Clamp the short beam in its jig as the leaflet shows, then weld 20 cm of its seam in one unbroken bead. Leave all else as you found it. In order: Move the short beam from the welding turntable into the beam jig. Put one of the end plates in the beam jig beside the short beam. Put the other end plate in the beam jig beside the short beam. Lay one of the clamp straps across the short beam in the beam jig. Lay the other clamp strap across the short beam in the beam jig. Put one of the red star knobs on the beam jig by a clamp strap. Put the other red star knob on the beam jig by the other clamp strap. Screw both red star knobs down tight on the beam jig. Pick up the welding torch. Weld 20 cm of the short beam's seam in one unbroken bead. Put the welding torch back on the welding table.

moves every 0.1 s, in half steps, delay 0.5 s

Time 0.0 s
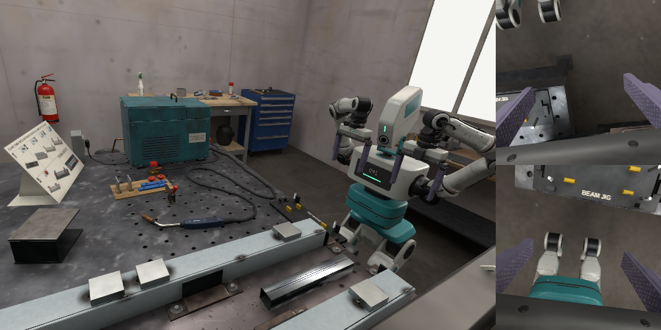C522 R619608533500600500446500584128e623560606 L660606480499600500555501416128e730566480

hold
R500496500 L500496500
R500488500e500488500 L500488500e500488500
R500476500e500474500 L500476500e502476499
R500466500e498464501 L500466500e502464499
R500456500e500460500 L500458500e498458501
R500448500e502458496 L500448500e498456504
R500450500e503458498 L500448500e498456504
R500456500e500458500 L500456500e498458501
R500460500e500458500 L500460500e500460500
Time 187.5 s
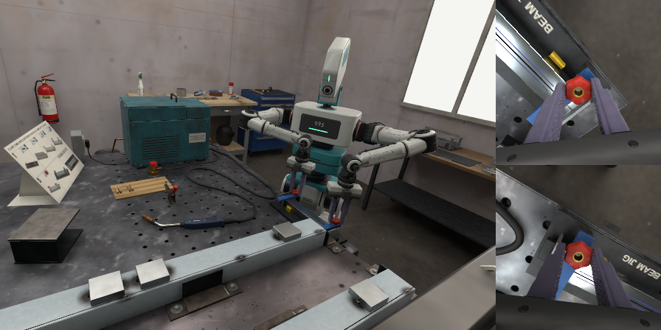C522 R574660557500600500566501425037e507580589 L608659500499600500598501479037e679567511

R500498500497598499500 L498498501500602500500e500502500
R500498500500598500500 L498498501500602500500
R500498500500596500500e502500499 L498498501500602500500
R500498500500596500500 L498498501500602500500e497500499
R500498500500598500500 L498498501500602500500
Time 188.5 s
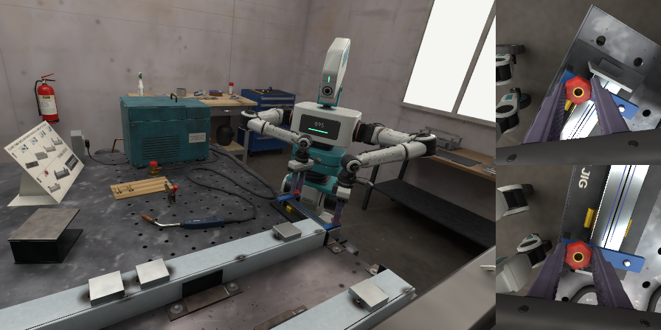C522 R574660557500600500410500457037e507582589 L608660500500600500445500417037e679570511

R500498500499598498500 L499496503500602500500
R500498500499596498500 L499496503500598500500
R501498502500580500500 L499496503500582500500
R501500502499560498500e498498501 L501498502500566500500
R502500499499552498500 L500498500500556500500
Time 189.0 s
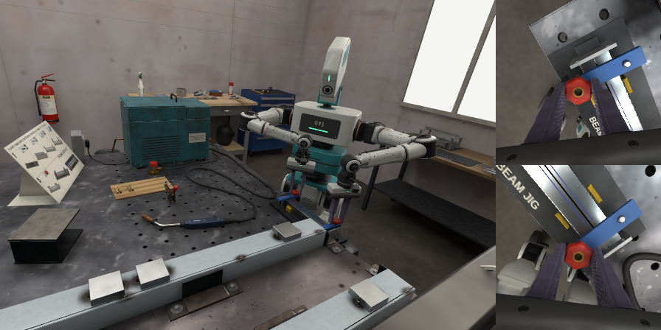C522 R574660557499600500407499538037e507583589 L608660500500600500401500488037e680572510

R500500500499552498500 L500498500502554499500e500496500
R500500500499552498500 L498498501500554500500
R500500500500548500500 L498498501500550500500
R500500500500530500500 L498500501500532500500
hold
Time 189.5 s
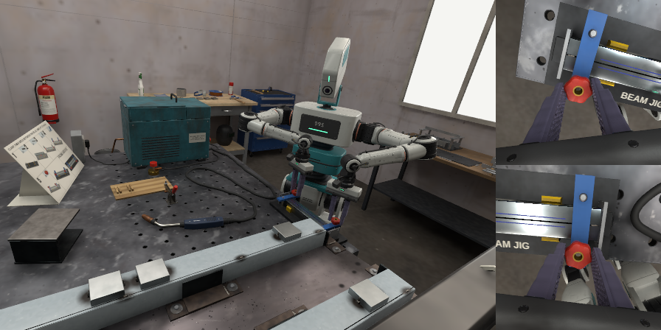C522 R574660557500600500463500593038e507583589 L608659500500600499426500567037e680573510

R500500500499504498500 L498500501500504500500
hold
hold
R500500500500502500514 L498500501500502500513
hold
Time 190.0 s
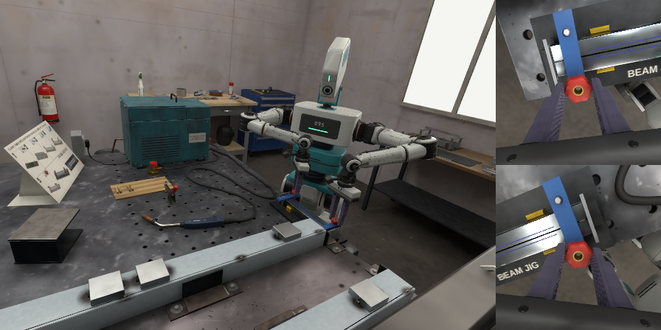C522 R575660557499600500498500600037e507584589 L608659500500600500455500589038e680573510

hold
hold
L500500500500500500500
hold
R500498500
R500492500 L500496500
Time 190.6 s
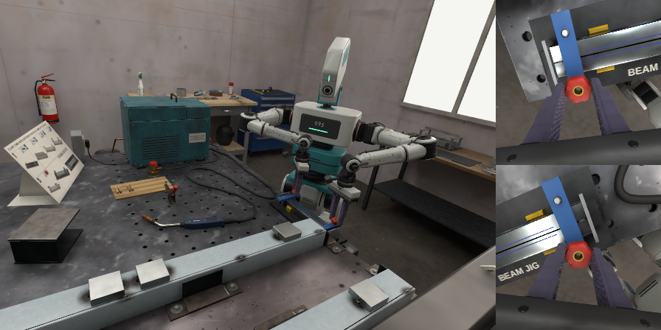C522 R575660557500600500499500600044e507584589 L608659500501600500456500590038e680573510

R498484501 L501488502
R497470499498500501500 L501476502
R492458495 L501468502
R473458481498498504500 L502462503
R451468464496496509500 L501458502e506476506
R433488449494494513500 L500466500
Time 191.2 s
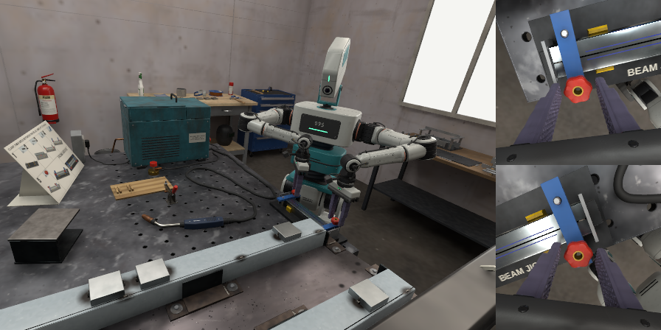C522 R575659557500600500500500600050e507583589 L608659500500600500456500590051e680572510

R417504438493492516500e492488510 L500478500
R407512432494492517500e490490511 L500490500
R404512431492492518500e492492510
R400512433493492520500
R399512434493492520500
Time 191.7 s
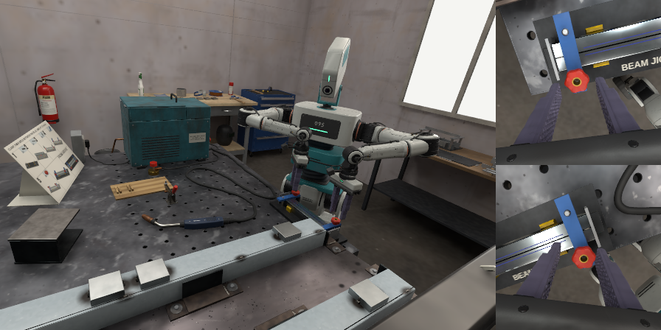C522 R567649552495600497497503600050e504577591 L608649501500600499456500590051e682568512

R397512435495492519500
R396510438496492521500
R398508442496492521500e504500495
R398508444496492521500e506496494
R399506446498492520500
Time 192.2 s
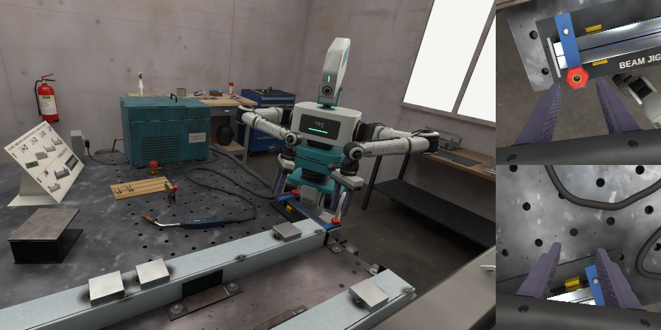C522 R541652534479597491489507599050e503576593 L608647501500600500456500590051e682567512

R400506448498492520500
R399506451498494520500
R400506452500494519500
R409506456501494518500
R421504465500494516500
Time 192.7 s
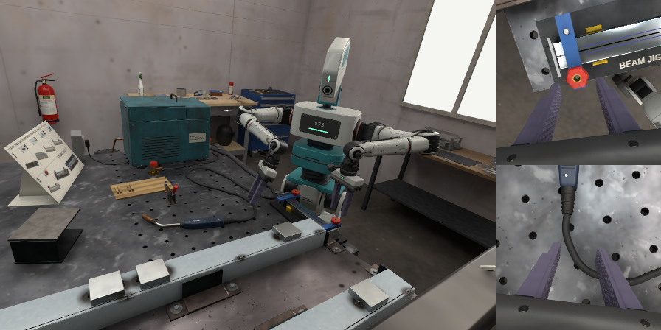C522 R515655519464593487481506598050e503577592 L608647501500600500456500590051e682567512

R445502474498496513500e513508487
R468500484498498508500e511502491
R486500492
hold
hold
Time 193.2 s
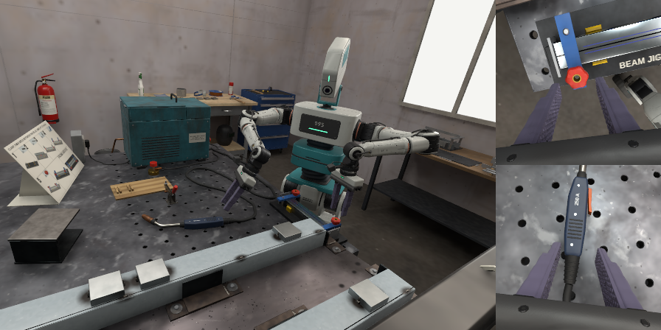C522 R487656506450585486475501597050e508581588 L608647501500600500456500590051e682567512

hold
R498510497500500500520
R494524497
R492542495
R490554494
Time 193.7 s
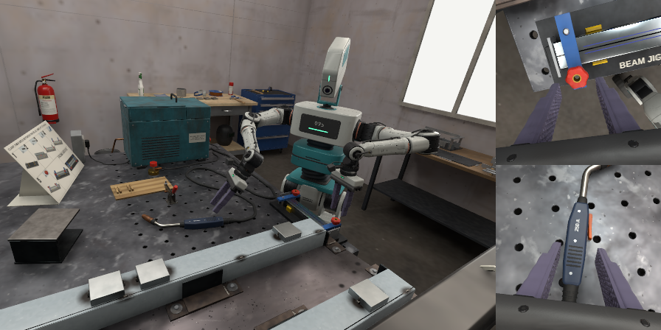C522 R478657503445582484473500596050e510583586 L608647501500600500456500590051e682567512

R492554495
R496548498
R499540498
R500534500
R502522499
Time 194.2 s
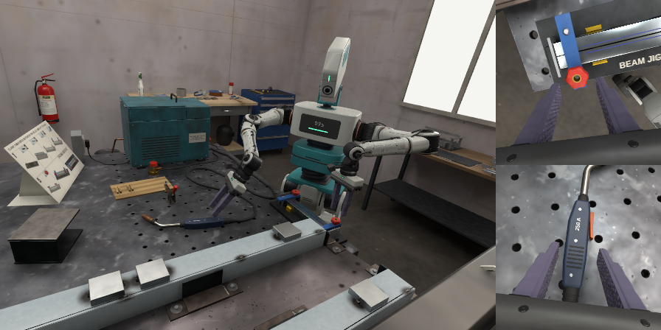C522 R477662502445582484473500596067e511586585 L608647501500600500456500590051e682567512

R500512500
hold
hold
hold
R498500501500500500460
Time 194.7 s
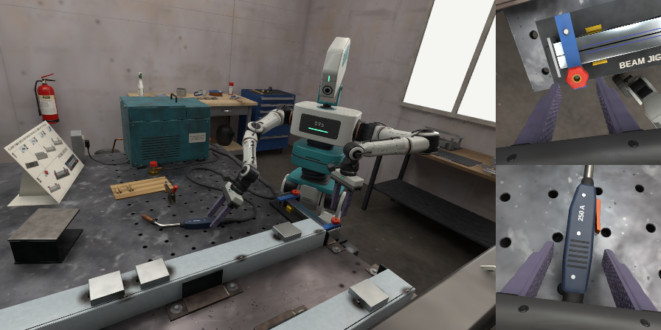C522 R476675502445582484473500596070e516595583 L608647501500600500456500590051e682567512

R500500500500500500460
R500500500500500500460
hold
hold
R500500500500500500472
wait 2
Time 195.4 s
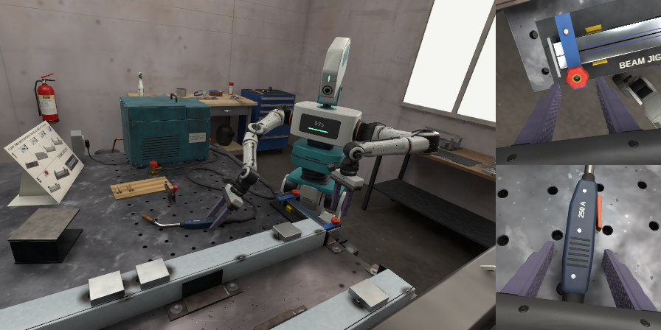C522 R476676502445582484473500596070e516596583 L608647501500600500456500590051e682567512

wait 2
R500494500 L496496498498494501525
R500486500 L492492495499484503500
R500464500 L489484493499468503500
R500440500e483458503 L485476490499454503500
R506414499499500498500e478440510 L480472486499442505500
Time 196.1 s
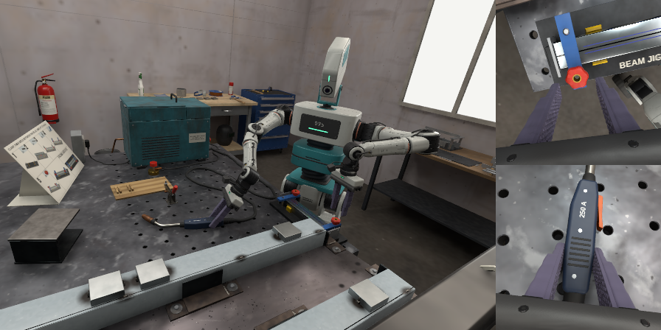C522 R476676501445582484472500596040e516596583 L608647501500600500456500590051e682567512

R516402500498498492500 L476470484500434507500
R534392499495494480500 L476470484500432507500
R549390501493492472500 L476472484500434507500
R564388499488490463500e463444540 L475472482502434508500e487482501
R575392497486488457500e468454540 L475474482502434508500e485480502
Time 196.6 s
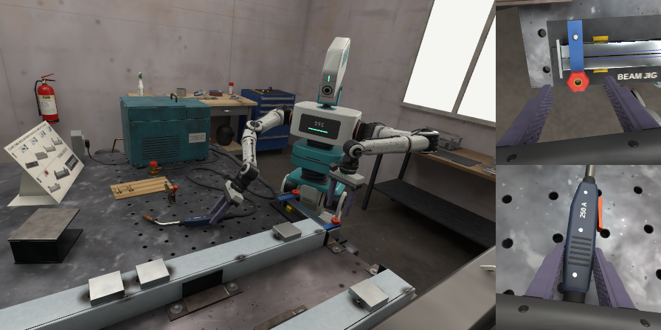C522 R477667502446583484472501596040e512588585 L605643499498600499432500574076e680565512

R584392497483486455500e470468539 L476474484502434508500e485484502
R591398497480486451500e471480538 L475476485503434510500e487490501
R589406497480486454500e475490533 L475476482505434509500e487488501
R580418497482488457500e481500527 L476476484506434510500e487488501
R559442498486492469500e487504517 L476478484506432510500e488488503
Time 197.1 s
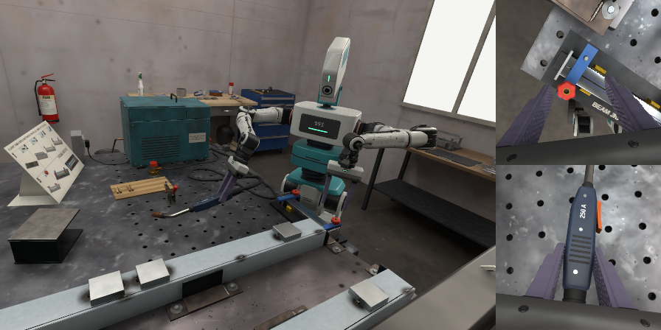C522 R487642502466591475468514594039e503575593 L599636495493600497403494524076e677562512

R537462499492496479500e493504509 L475478482506432510500e485488502
R521480499497498490500e498500504 L475478482509434511500e485488502
R507490500e500500500 L475478485509434511500
Re502498499 L475480482509434511500
L475480482511436510500
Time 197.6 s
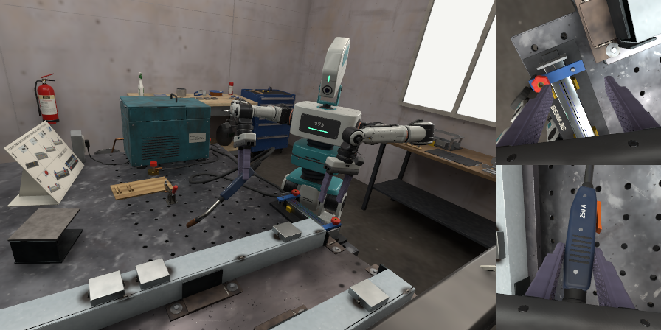C522 R509618501511589456467545583039e495571604 L592629490487599496408486462076e673559512

L476482484512436512500
R501494502502502499500 L476480484512436512500
L476482484512436512500e483488503
L475482485513436511500e481486504
L475484485514436512500e483490503
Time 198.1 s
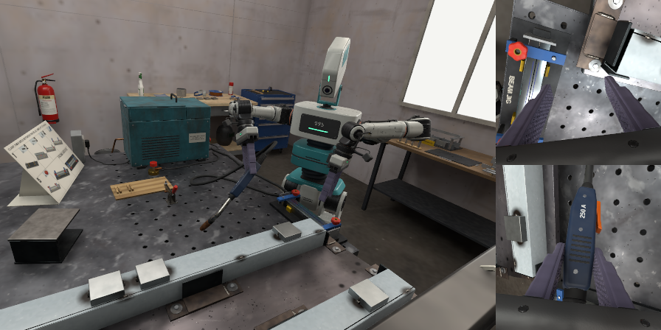C522 R514613500520586453469551580039e494572605 L585623485481598493451485414076e669555513

L475484482514436512500e486492504
L477484481515434514500e486492504
L474484483515434514500e483492503
L475486485517436513500e483494503
L476486484518436515500e483494503
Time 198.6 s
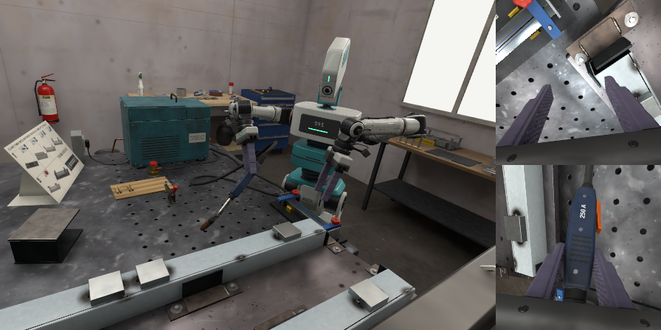C522 R514613500520586453470551581039e494572605 L578618480476597492511494401076e665553513

L477488481518438515500e483494503
L476488484520438514500
L475488485520438514500
L476490484520438514500
L476490484521438516500
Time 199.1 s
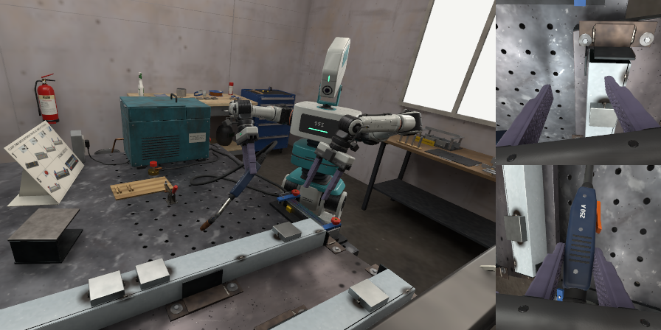C522 R514613500520586453470551581039e494572605 L570614475469594489571516431076e659550515

L476490484522438517500e481494504
L475492482524438516500e478494506
L475490482524440516500e477498504
L477494485521446516500
L481496488519454512500
